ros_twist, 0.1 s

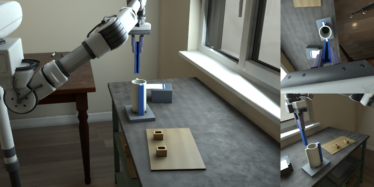R 693 338 311, -2 0 -100, -100 -3 2, 22. Base. Camera 447 -991 609, 18 92 -36, 98 -19 0

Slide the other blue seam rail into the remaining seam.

twist: {linear: {x: 0.001, y: 0.021, z: -0.001}, angular: {x: 0.01, y: -0.03, z: -0.01}}
gripper: {position: 0.000}
cmd_vel: {linear: {x: 0.000, y: 0.000}, angular: {z: 0.00}}
